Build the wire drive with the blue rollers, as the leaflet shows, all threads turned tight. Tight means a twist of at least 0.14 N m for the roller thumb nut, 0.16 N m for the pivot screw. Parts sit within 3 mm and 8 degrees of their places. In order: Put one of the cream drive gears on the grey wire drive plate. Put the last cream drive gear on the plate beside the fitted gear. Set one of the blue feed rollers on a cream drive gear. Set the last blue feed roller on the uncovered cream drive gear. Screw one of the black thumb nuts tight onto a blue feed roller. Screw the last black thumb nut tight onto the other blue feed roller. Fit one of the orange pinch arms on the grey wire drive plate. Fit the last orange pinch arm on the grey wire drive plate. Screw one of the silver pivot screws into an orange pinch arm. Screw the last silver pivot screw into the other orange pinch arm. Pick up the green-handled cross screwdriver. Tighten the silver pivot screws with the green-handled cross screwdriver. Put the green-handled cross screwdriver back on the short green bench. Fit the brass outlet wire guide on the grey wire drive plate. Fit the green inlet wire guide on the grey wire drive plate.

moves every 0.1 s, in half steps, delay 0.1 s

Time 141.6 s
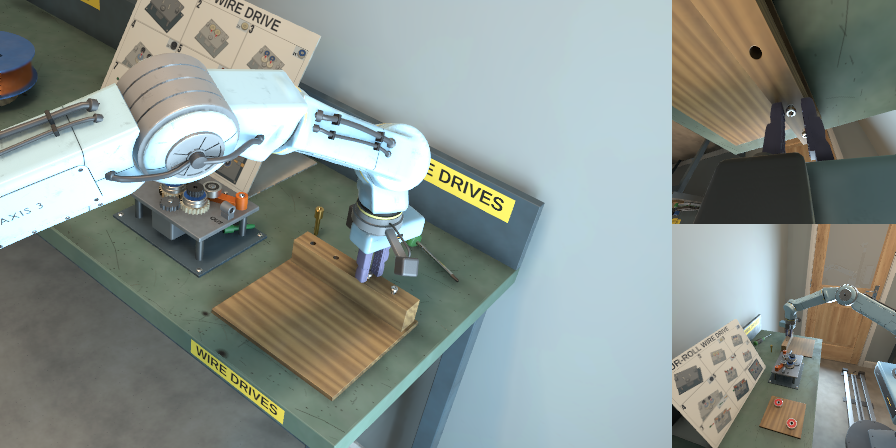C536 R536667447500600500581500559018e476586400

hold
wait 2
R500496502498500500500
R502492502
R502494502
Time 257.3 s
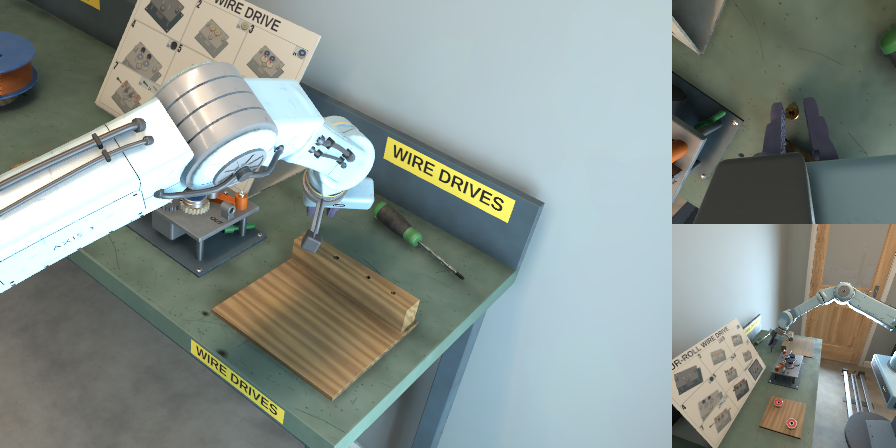C536 R517669487494586551599500511020e484586398

R502500500500500500480
hold
hold
hold
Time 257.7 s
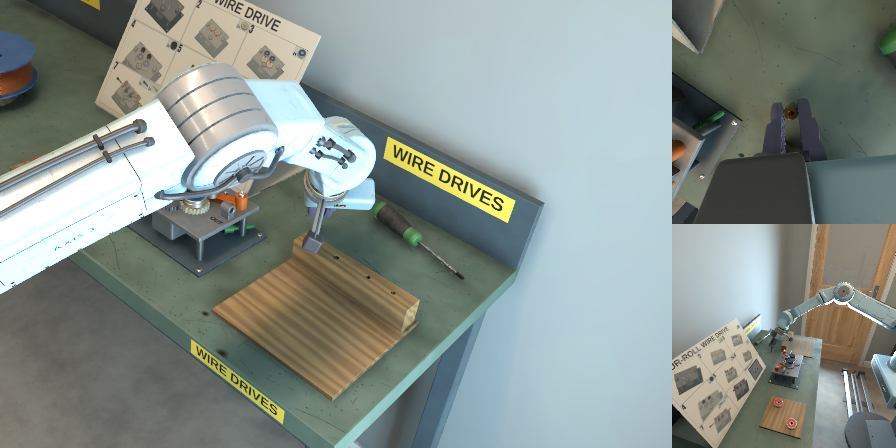C536 R517669487494586551599500511013e485586399

hold
hold
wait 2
R500486500501504504500
R500474498500508508500
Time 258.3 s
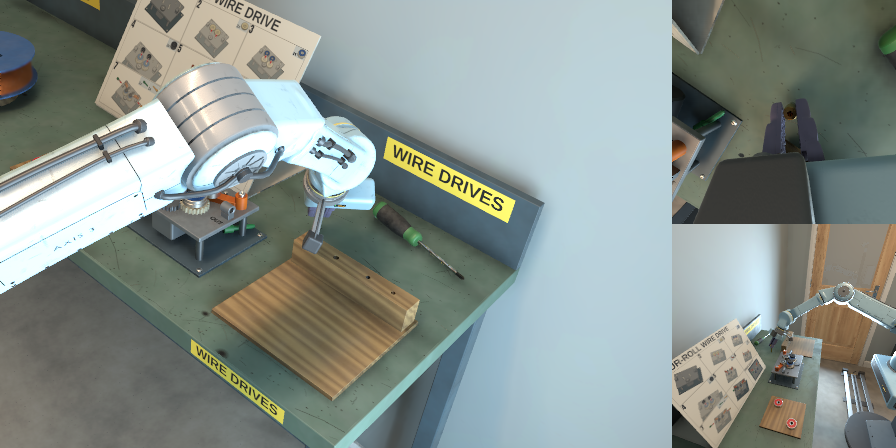C536 R517669487494586551599500511012e485586399

R497472494497520519500
R493478493496532533500
R489480486494542546500
R486478478492550554500
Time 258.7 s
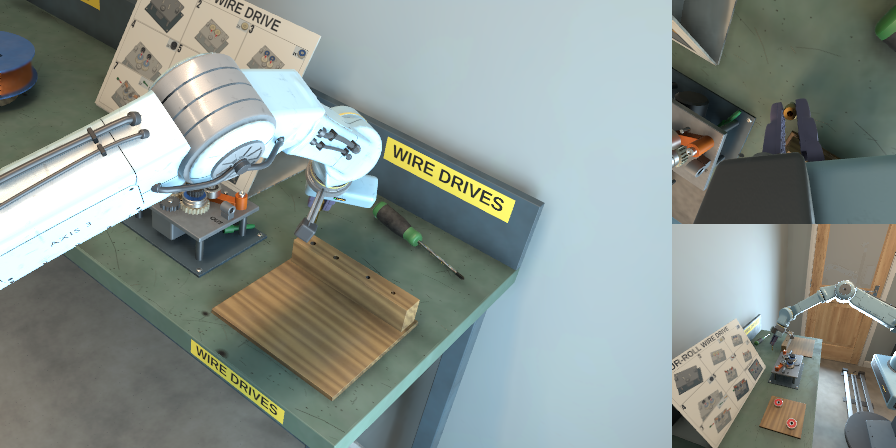C536 R517664486489585551599515497012e484584398

R483482473489552559500
R480488471487554559500
R480492469483552560500
R480494469481550561500
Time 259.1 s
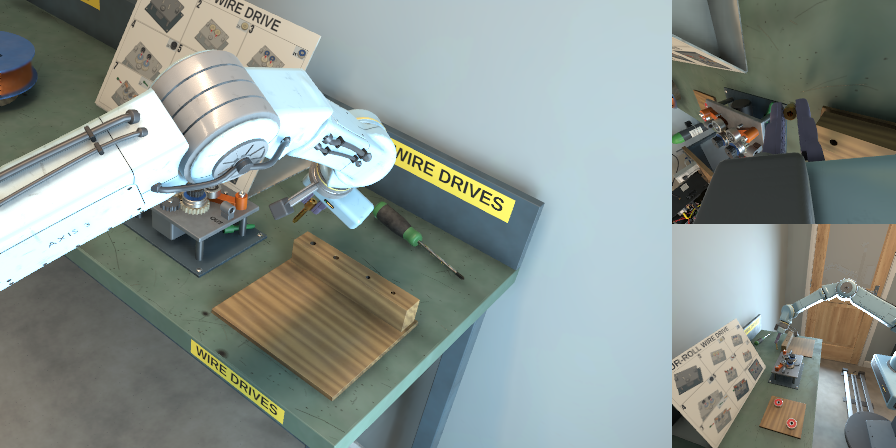C536 R514660481476582552580547463012e485581394

R480498469479550561500
R478498470475550562500
R478498470473546560500
R478500472470544559500
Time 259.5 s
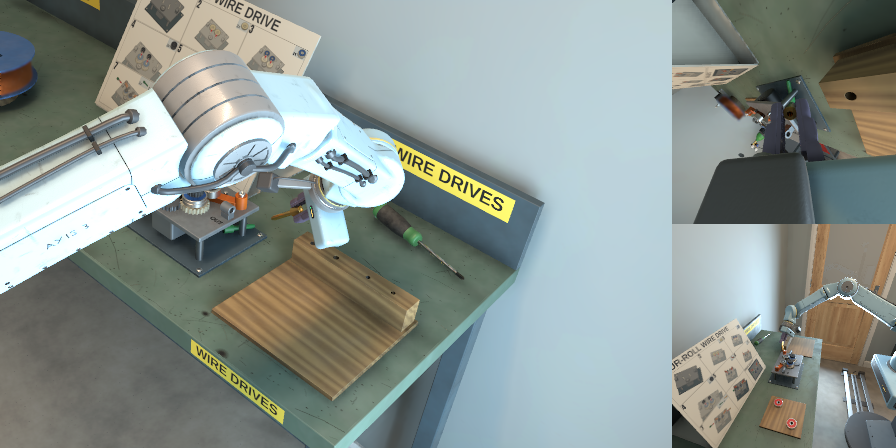C536 R509659474460574554531566432012e486580391

R478502470467544561500
R476504470465542562500
R476506472462540560500
R475506476464536558500
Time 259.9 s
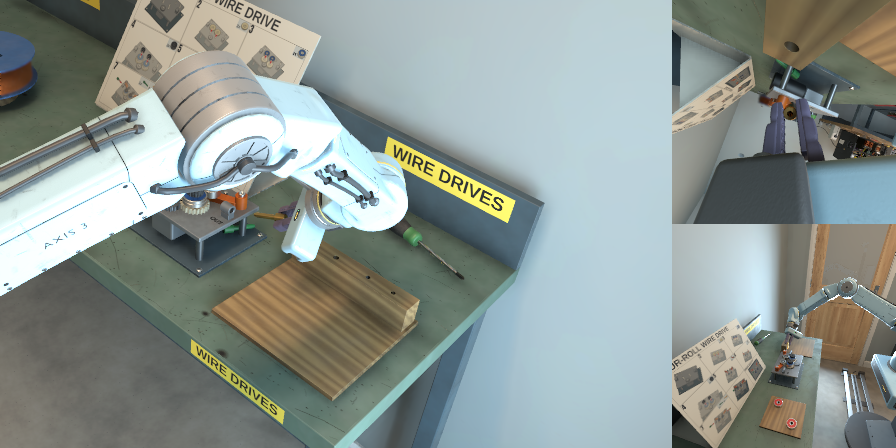C536 R504659468447565554477550416012e486580391

R476506480467530549500
R481506485471524540500
R480506494481514528500
R483508497490508514500
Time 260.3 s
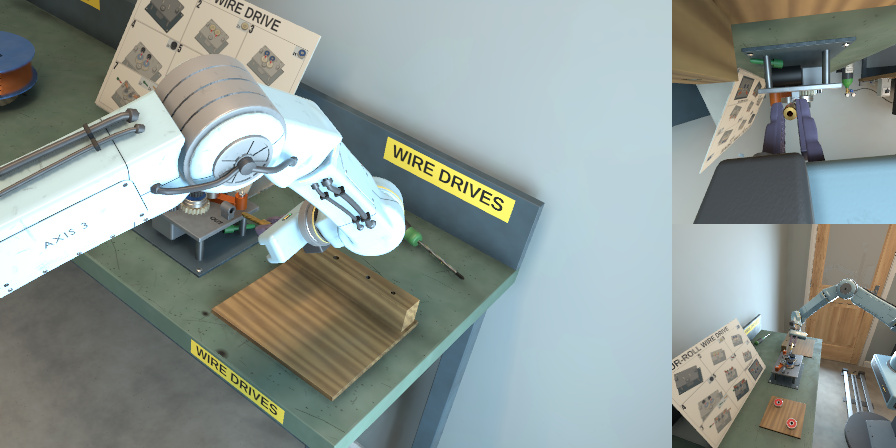C536 R499660463435555553441508420012e486581392

R490504500497504505500
hold
hold
R500500500500498500500
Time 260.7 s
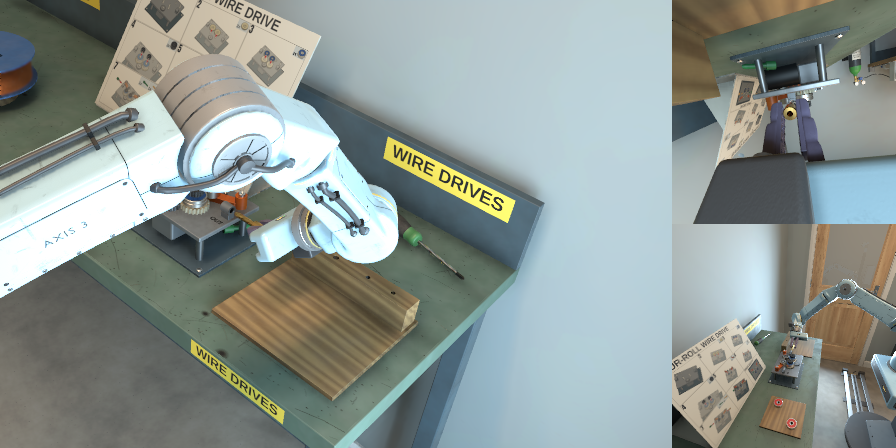C536 R496661462434553553437500422012e486582392

R498498502
R497498505500498500500
R494498503
R494500503
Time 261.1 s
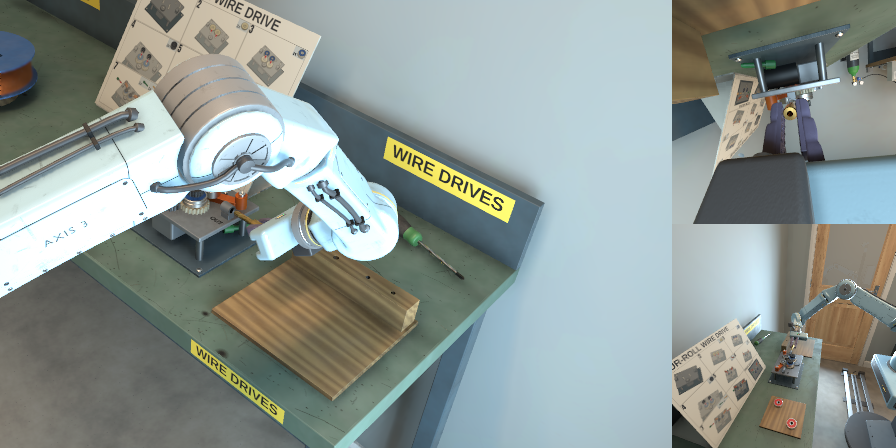C536 R496661463433553552438500421012e486582393

R496500503
R496500503
R496500503
hold
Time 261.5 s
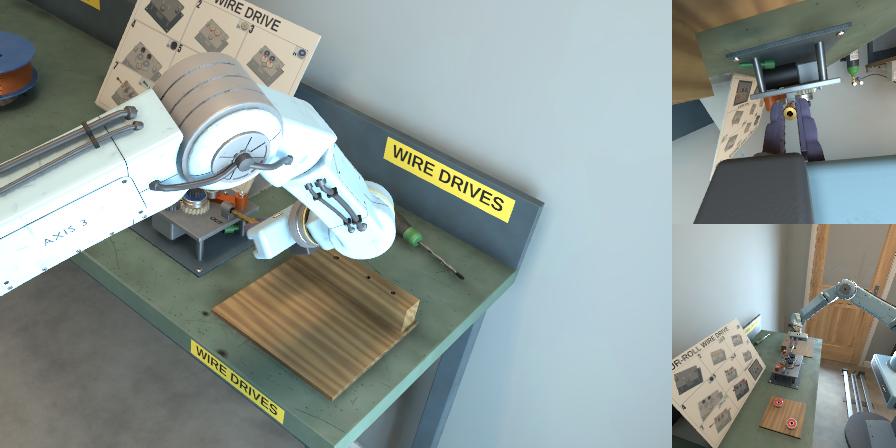C536 R495661464433553552438500421012e486582393

R498500502
R496500503
hold
R496498503
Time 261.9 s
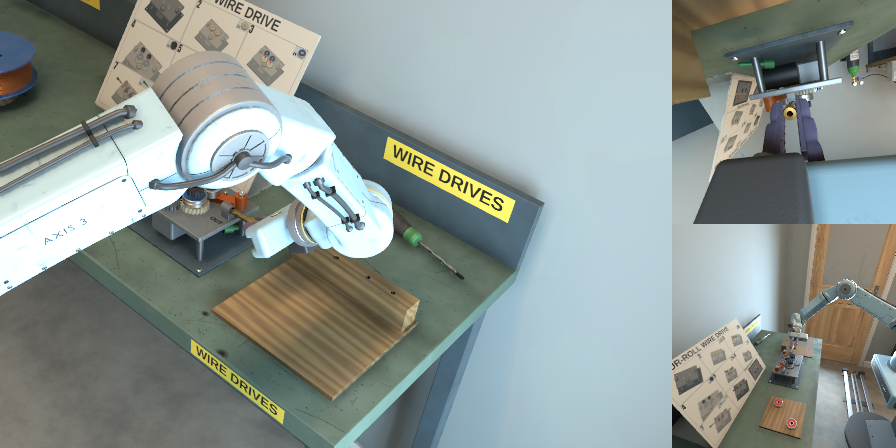C536 R494661464433553552438500421012e485581393

R495498505
R491500506
R491500506
R491500508
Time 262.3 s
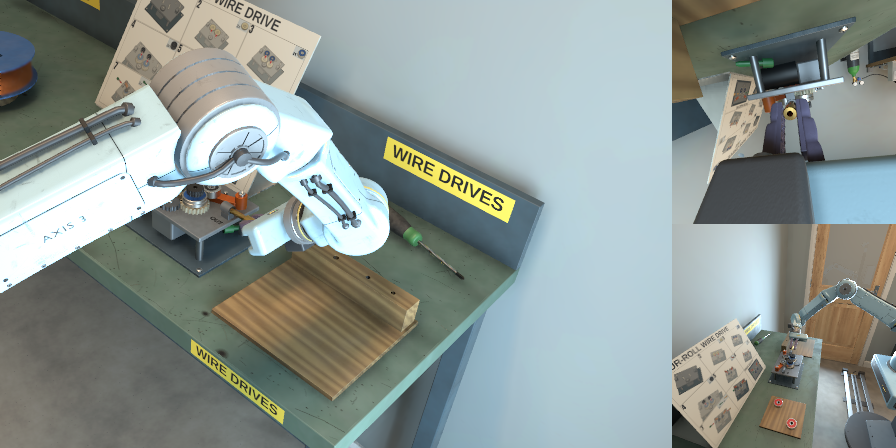C536 R493661465433553552438500421012e485581394

R491500508
R489500508
R491500506
R491500506
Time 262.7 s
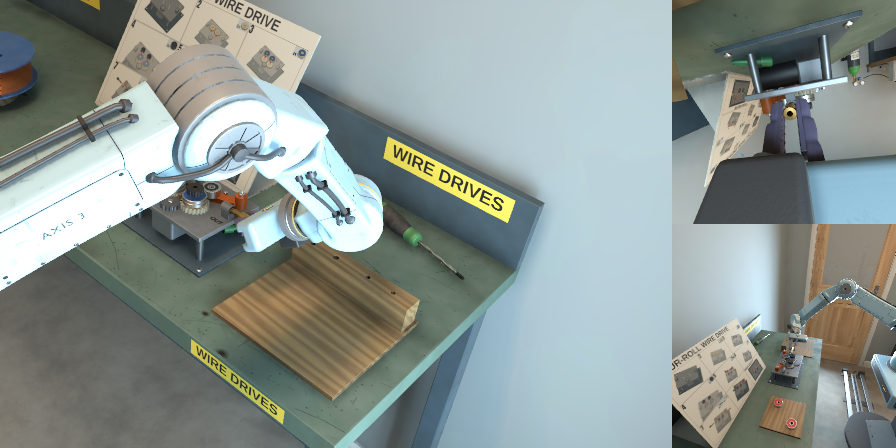C536 R491661467433553552438500421012e484581395

R491500506
R491500508
R491500508
R491500506
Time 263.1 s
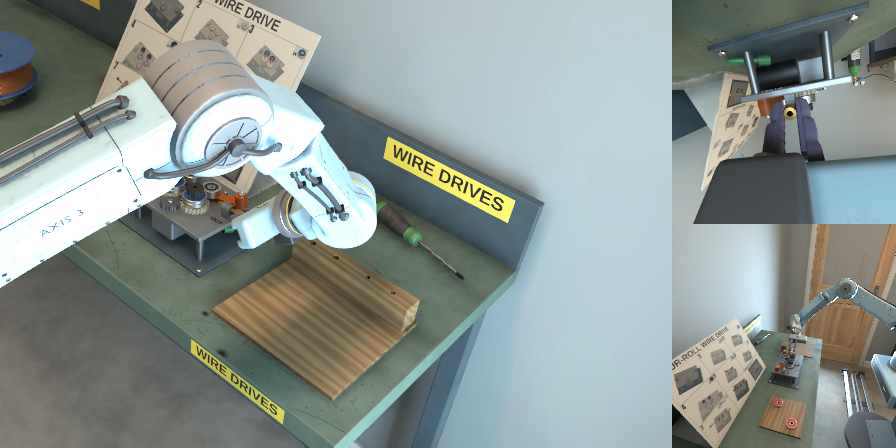C536 R489661468433553552438500421012e483580396

R493500505
R495500505
R496500503
R496500501
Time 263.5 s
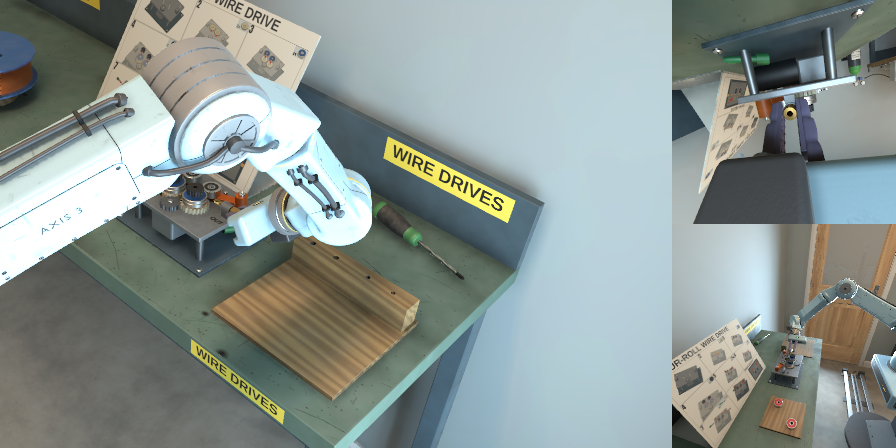C536 R488661469433553552438500421012e483580397

R496500503
R496500503
hold
R496500503
hold
hold
R500500500
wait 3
R498500500500500500510
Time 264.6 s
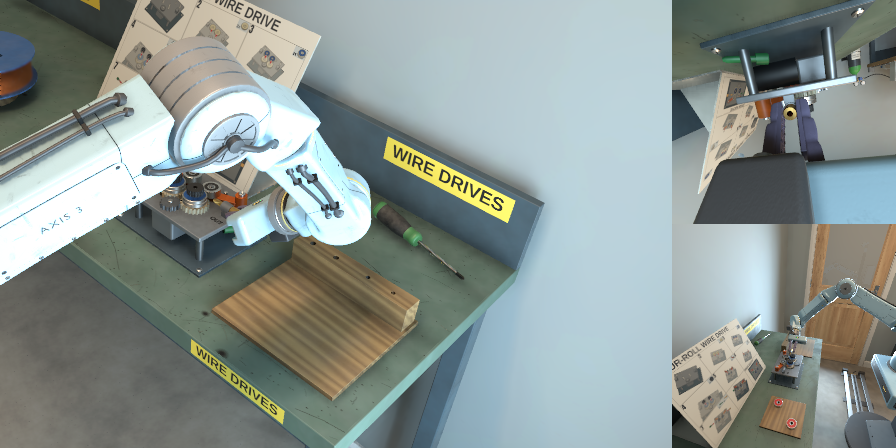C536 R487661470433553552438500421012e482580397

R498500500500500500507
hold
hold
R498500502
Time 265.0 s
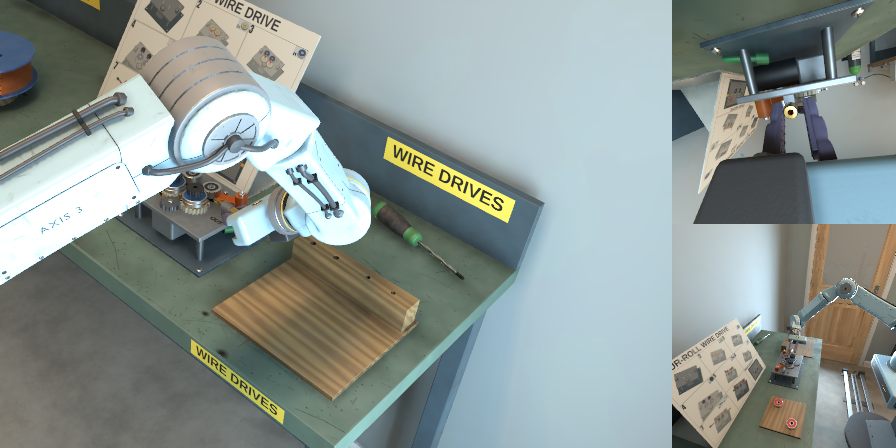C536 R487661470433553553438500421020e482580397

R499500504
R500500508
hold
hold
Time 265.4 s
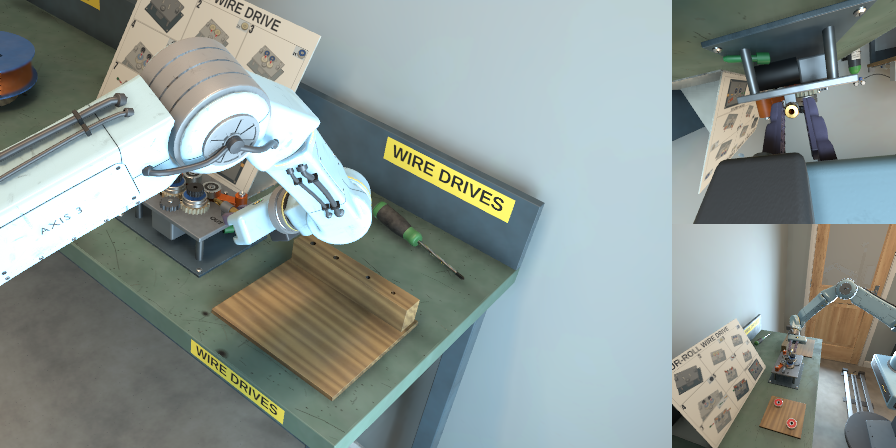C536 R488661470433553552438500421020e482580397

hold
hold
hold
R509492492500498498500
R520484486499496494500
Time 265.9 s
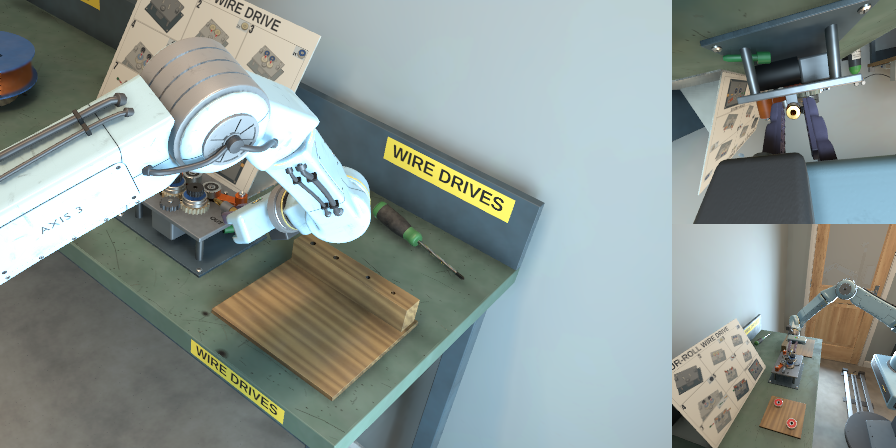C536 R487661470433553552439500421020e482580398

R528482489501490484500
R531486494503480471494
R539486503501470461500
R545490510500462455500
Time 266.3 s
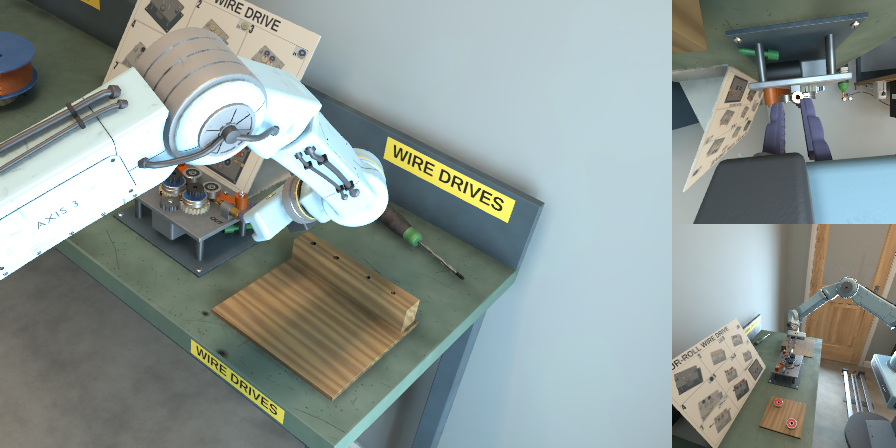C536 R493658468436560547446508416017e481578397

R541500523500458455500
R531510535498454458500
R518516541494452458500
R504522544493450461500
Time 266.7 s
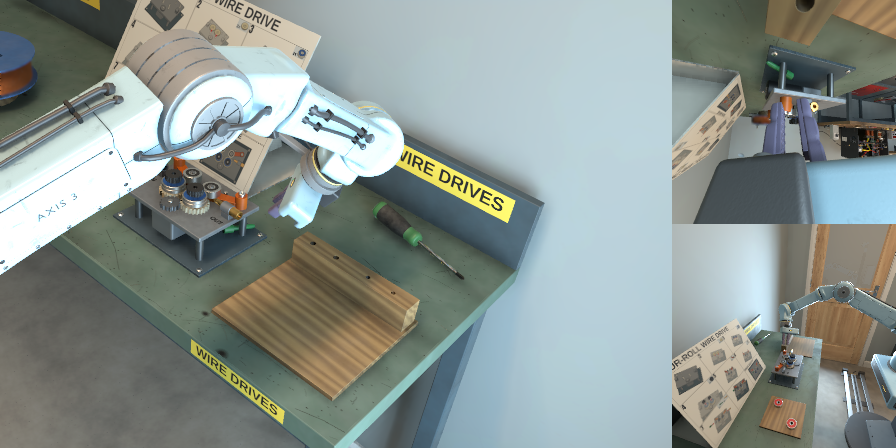C536 R502658474449582525484520403014e478582405

R494524542491448465500
R485526539488446470500
R478528535487446474500
R473528531485446476500
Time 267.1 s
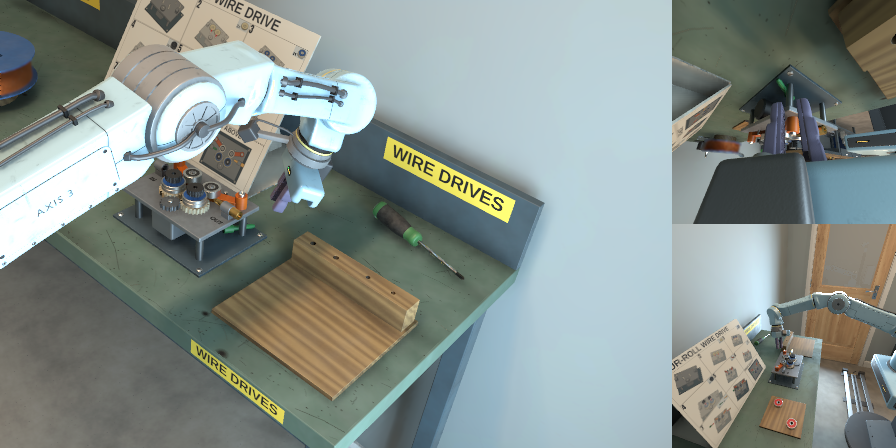C536 R500662482466594502527511404014e470592418

R476524523484450481500
R475520517485458485500
R478520510488472492500
R483518507493486495500
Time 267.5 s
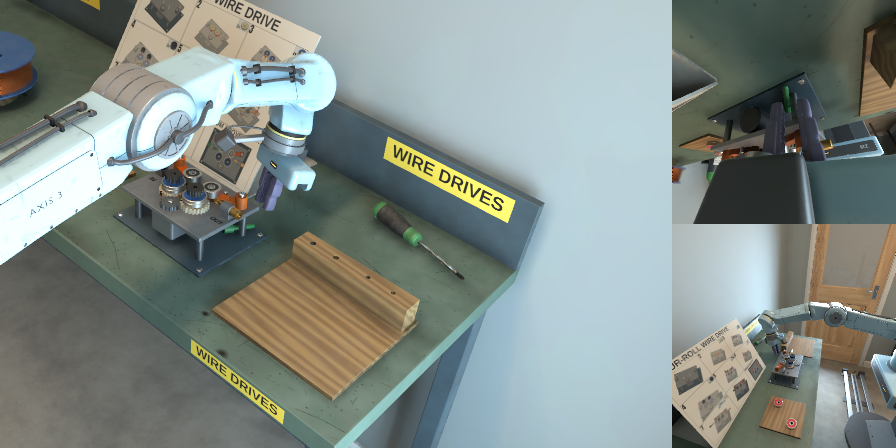C536 R495667487482597482558496419014e461603429

R492510501498494498500
R496502501
hold
hold
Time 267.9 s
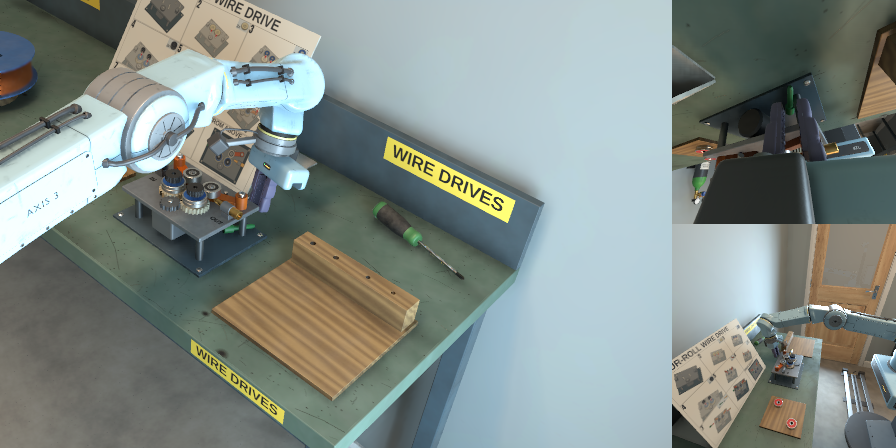C536 R493669488483596479562494422014e459605431

hold
hold
R500504498500500498500
R497508496
R497510496500500498500
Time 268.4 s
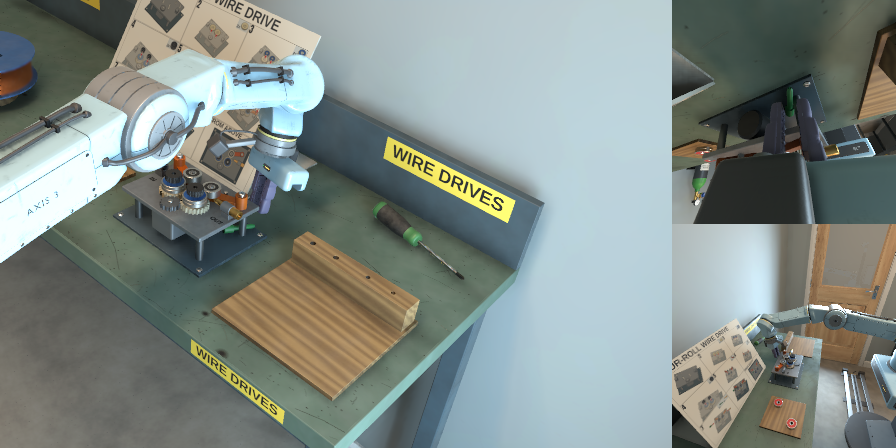C536 R493670487484596479562493422014e459605431

R497512496
R497512496
R497510496
R499510496
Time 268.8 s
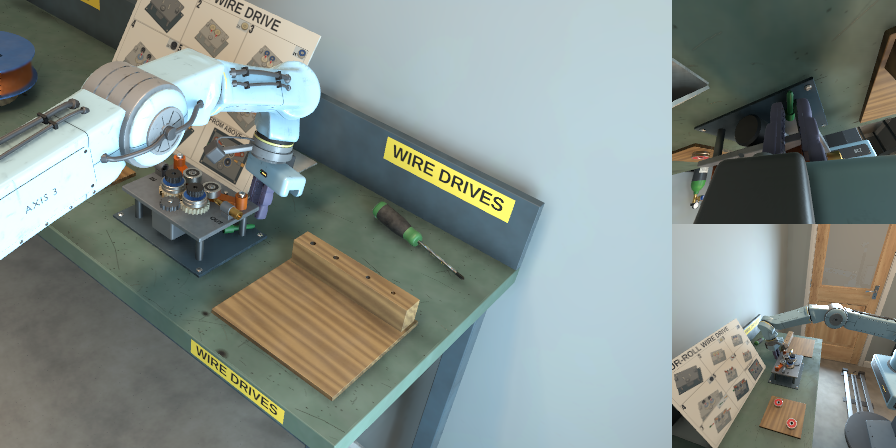C536 R492672487485596479562492422014e458603431

R499510496
R497512496
R498510498
R498508498
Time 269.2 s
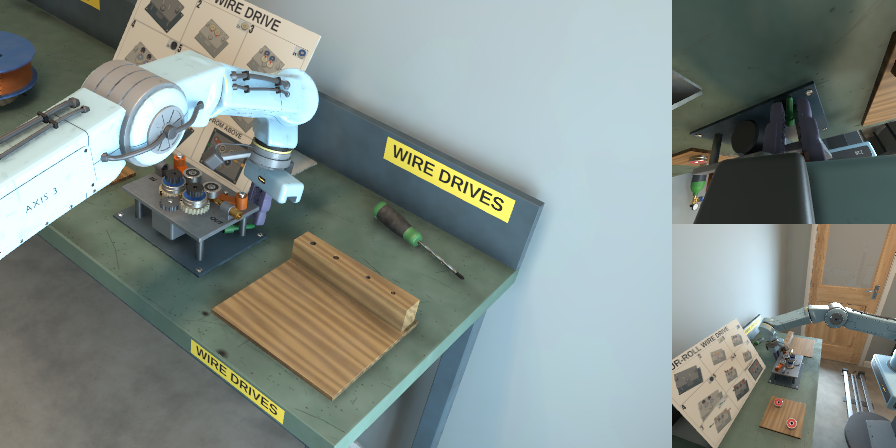C536 R492675486485596479562492422014e459603430

R498508498
R500508498
R500506498
R498504498
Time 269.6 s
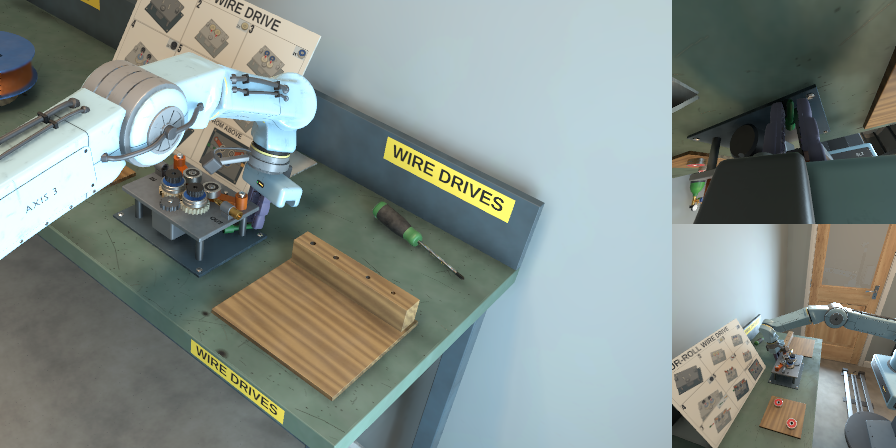C536 R492676486485596479562492422014e459603431

R496504501
hold
R500504500
R500504500
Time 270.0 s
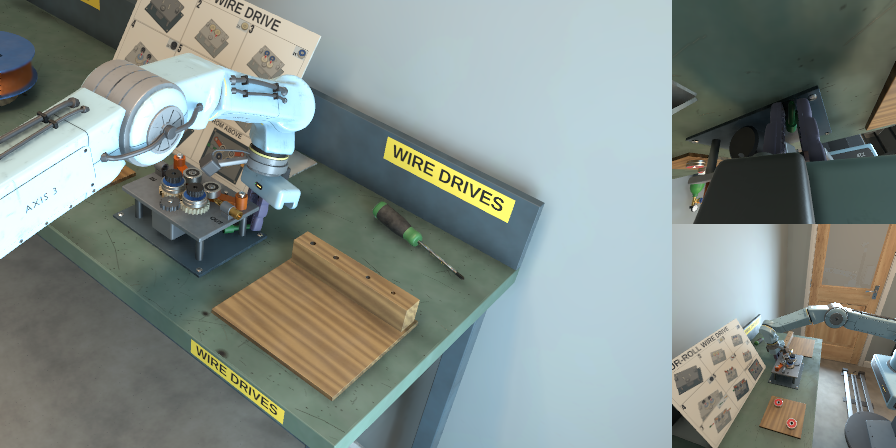C536 R491677486485596479562492422014e458603431

R500506500
hold
R500500500
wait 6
R500500500500500500486
hold
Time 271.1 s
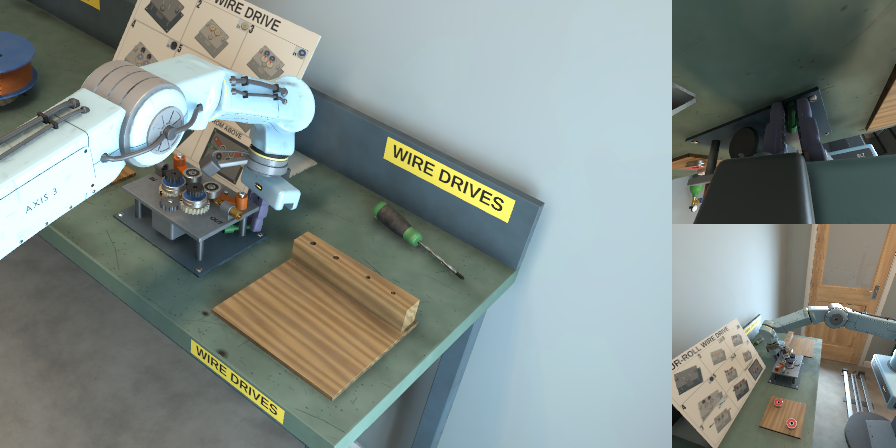C536 R491677486485596479562492422014e458603431

hold
hold
hold
hold
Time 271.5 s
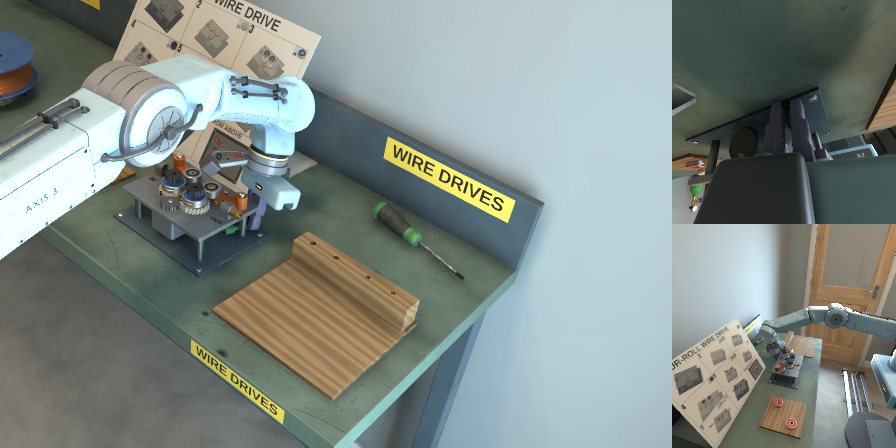C536 R491677486485596479562492422007e458603431

hold
hold
R505498505
R510498510502500498500
R512498512503500495500
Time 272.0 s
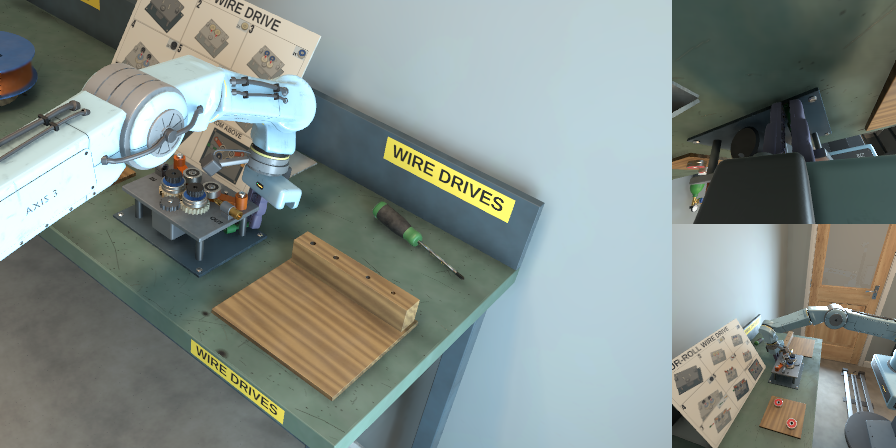C536 R492677486485597479562492422007e458604431

R512496512503500495500
R515494513505500495500
R515494513507500493500
R515492513509502492500
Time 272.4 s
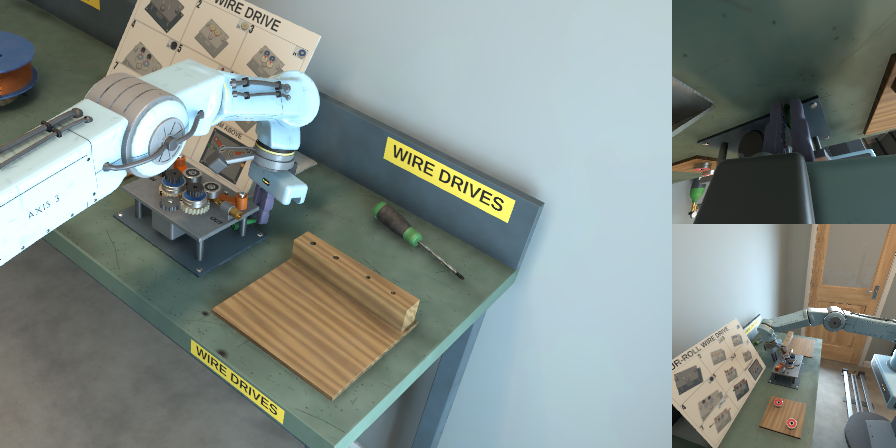C536 R495676489489598482561493421007e459607431

R517492515511504492500
R522492510513514492500
R525490503511528492500
R526494495506546497500
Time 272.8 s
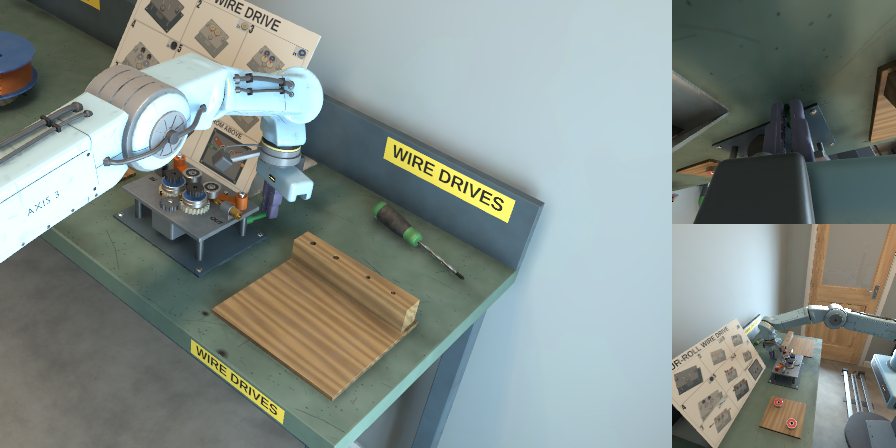C536 R499674491494599490555495416007e459604430

R524498489504560501500
R525500483503572506500
R527500481501580508500
R527504481501582508500
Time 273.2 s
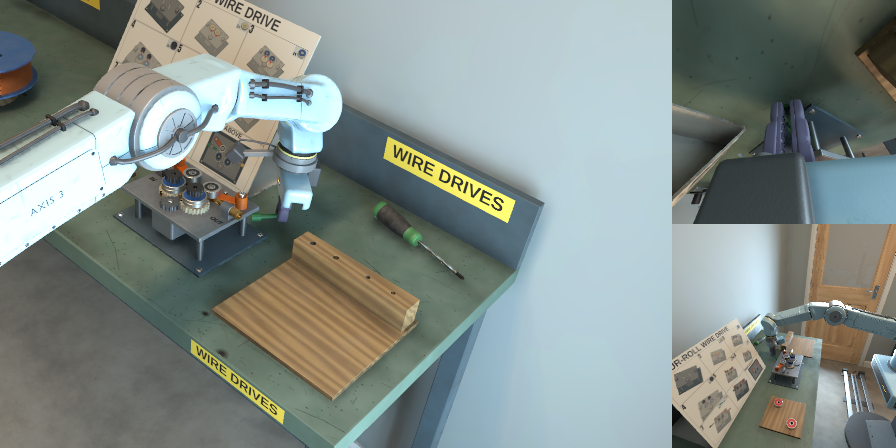C536 R505674489489599497510498400007e463602427

R525504481503580507500
R523504481505574507500
R519508484503562507500
R514508487503546506500
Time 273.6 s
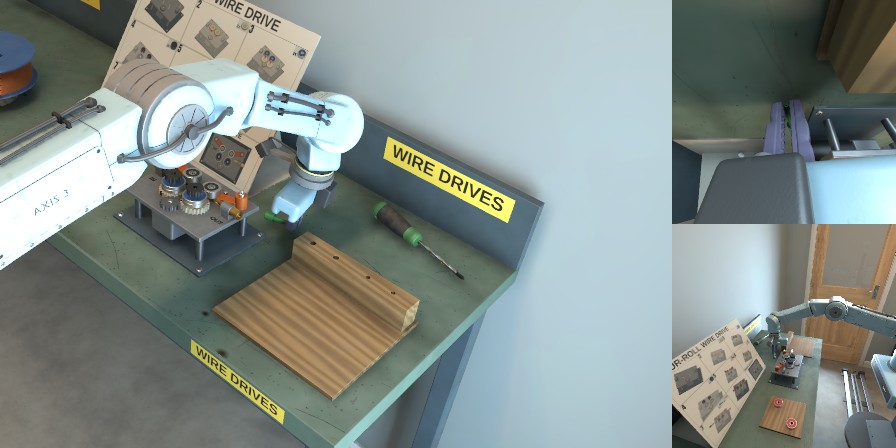C536 R510675485485599508454500411007e467598423

R509510492503530506500
R505506495503514504500
hold
hold
